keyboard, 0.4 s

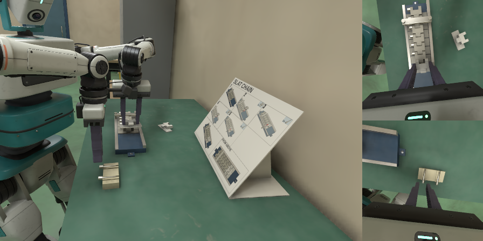R -213 353 551, 0 100 0, 28 0 -96, 24. L -169 336 789, -6 98 21, 95 -1 33, 41. Base. Camera 418, 3 37 93, 100 -9 0

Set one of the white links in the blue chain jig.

L> a4 f17 s7 e2 x10
